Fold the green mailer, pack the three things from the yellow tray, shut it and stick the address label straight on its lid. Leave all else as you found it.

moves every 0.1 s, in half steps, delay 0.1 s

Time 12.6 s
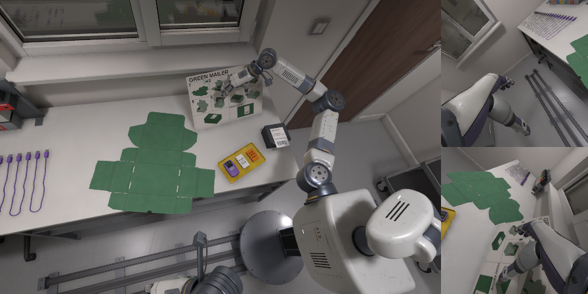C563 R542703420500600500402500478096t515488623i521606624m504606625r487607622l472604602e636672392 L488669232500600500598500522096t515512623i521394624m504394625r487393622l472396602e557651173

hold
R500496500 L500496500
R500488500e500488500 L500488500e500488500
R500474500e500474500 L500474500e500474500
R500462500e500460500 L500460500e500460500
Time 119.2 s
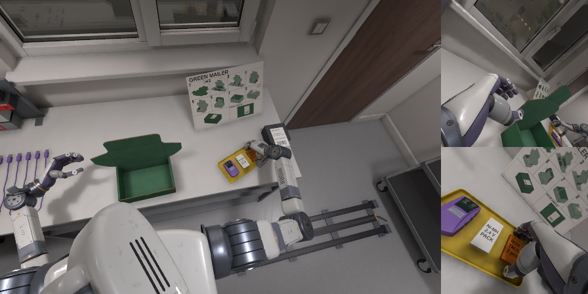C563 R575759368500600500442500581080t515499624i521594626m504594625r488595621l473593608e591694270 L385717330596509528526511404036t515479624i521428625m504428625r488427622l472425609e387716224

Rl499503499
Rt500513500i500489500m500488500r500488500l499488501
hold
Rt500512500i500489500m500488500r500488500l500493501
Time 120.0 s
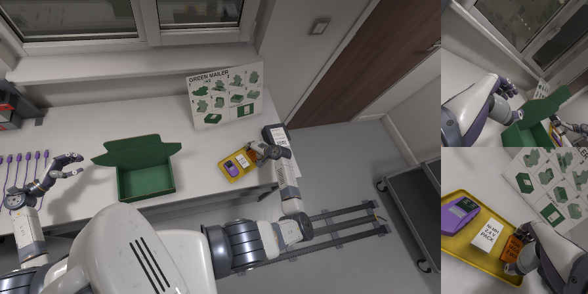C563 R575759368500600500442500581064t515507624i521586626m504586625r487583622l473584609e591694270 L385717330596509528527511404036t515479624i521428625m504428625r488427622l472425609e387716223

Rt500512500i500494500m500495500l500498500
Ri500493500
Rm500495499
Rt499511499
hold
R500482500
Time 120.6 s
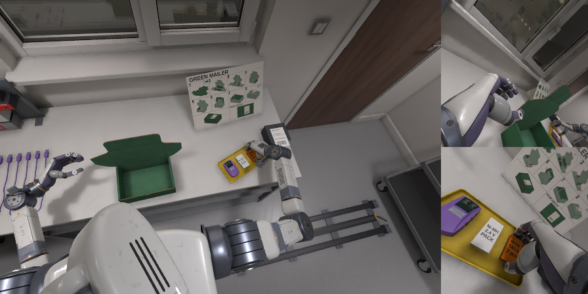C563 R575759368500600500442500581061t515509625i521585626m504585625r487584622l473582609e591694270 L385717330596509528527511404036t515479624i521428625m504428625r488427622l472425609e387716223

R500450500
R502422499
R500412500
R500430500
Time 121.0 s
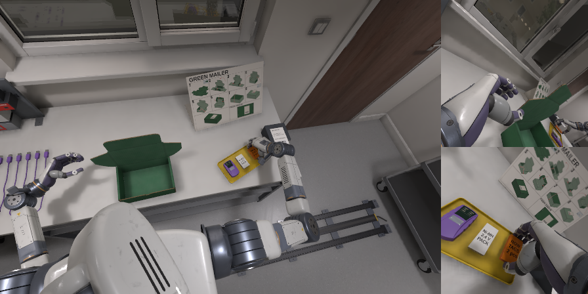C563 R575746368500600500442500581061t515509624i521585626m504585625r487584622l473582609e596689269 L385717330596509528526511404036t515479624i521428625m504428625r488427622l472425609e387716224

R500464500
hold
hold
hold
hold
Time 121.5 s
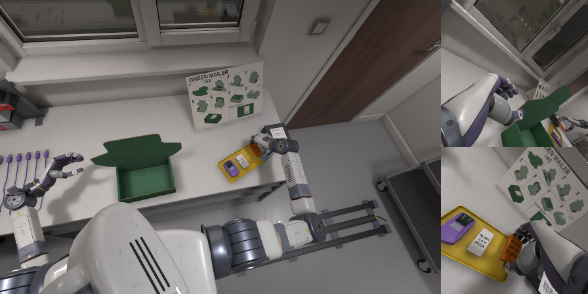C563 R575741368500600500442500581061t515509624i521585626m504585625r487584622l473582609e597687269 L385717330596509528527511404036t515479624i521428625m504428625r488427622l472425609e387716223

R459494484500504500500
R418486469500506500500
R394482460500508500500
R396480461500508500500
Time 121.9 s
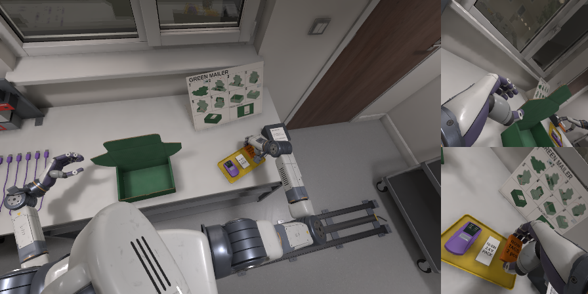C563 R565739364500600500444500583061t515509624i521585626m504585625r487584622l473582609e597687266 L385717330596509528526511404036t515479624i521428625m504428625r488427622l472425609e387716223

R396482461501510502500
R396484461501510502500e471536484
R397484459500508500500e465542491
R398482461500508500500
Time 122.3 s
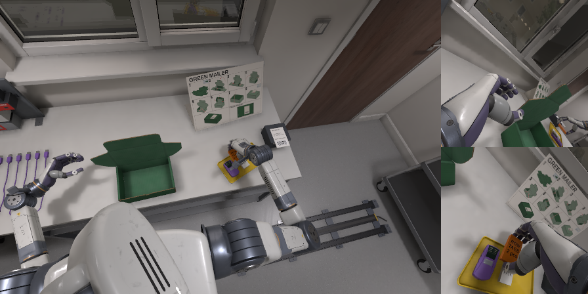C563 R541736355500600500450500587061t515509624i521585626m504585625r487584622l473582609e592694262 L385717330596509528526511404036t515479624i521428625m504428625r488427622l472425609e387716224

R396482461498508501500
R396484461499508503500
R396484461500508500500
R396484461500508500500
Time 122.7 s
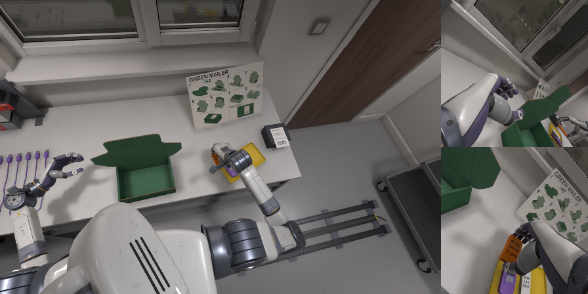C563 R523733348500600500455500589061t515509624i521585626m504585625r487584622l473582609e585701263 L385717330596509528526511404036t515479624i521428625m504428625r488427622l472425609e387716223

R394484462500508500500
R394488462500508500500
R395490464500508500500
R393492464498508501500
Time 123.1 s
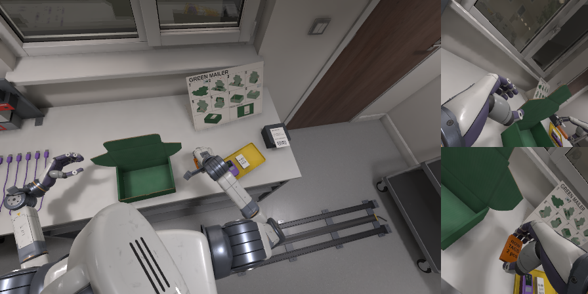C563 R499730339500600500461500592061t515509624i521585626m504585625r487584622l473582609e567713266 L385717330596509528526511404036t515479624i521428625m504428625r488427622l472425609e387716223

R394496466498506501500
R392500469500506500500
R390502469500506500500
R393502471500506500500e414514514
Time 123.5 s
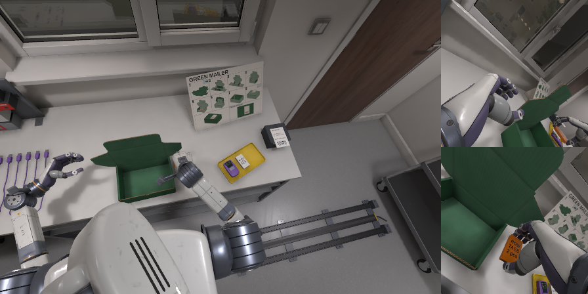C563 R477729332500600500466500594061t515509624i521585626m504585625r487584622l473582609e547720269 L385717330596509528526511404036t515479624i521428625m504428625r488427622l472425609e387716223

R393504471500504500500e436502541
R393506471500504500500e438496548
R394506473500504500500e424500532
R391504471501506502500e408500508
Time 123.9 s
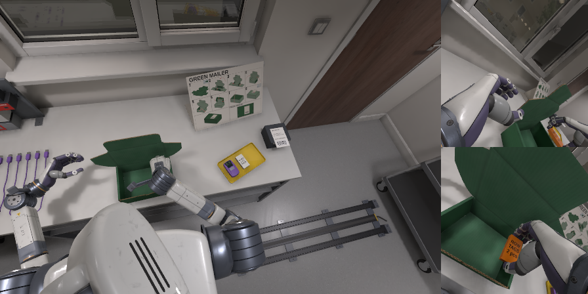C563 R456730326500600500469500595061t515509624i521585626m504585625r487584622l473582609e532720276 L385717330596509528526511404036t515479624i521428625m504428625r488427622l472425609e387716224

R390504469501506502500e408496502
R395508470e422486524
R412528477500504500500e451482542
R434552486e476482548
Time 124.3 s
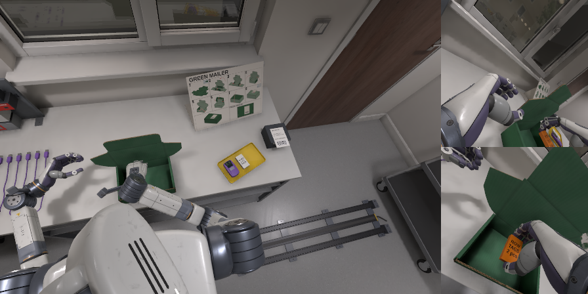C563 R435733320500600500472500596061t515509624i521585626m504585625r487584622l473582609e517718280 L385717329596509528527511404036t515479624i521428625m504428625r488427622l472425609e387716223

R463574498498502501500e501488535
R487584504e516498511
R500588506e520504495
R502582506t501512500i500495500m500496500
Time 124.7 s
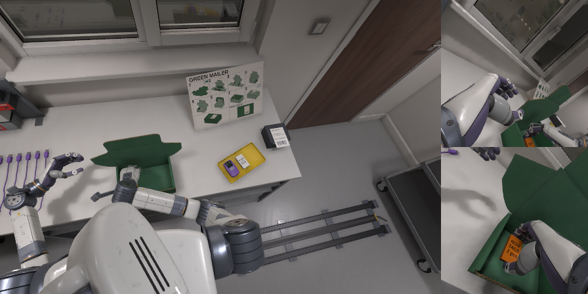C563 R430749321500600500473500596061t515509624i521585626m504585625r487584622l473582609e518717283 L385717330596509528526511404036t515479624i521428625m504428625r488427622l472425609e387716224

R499562504
R499542503
R500520500
hold
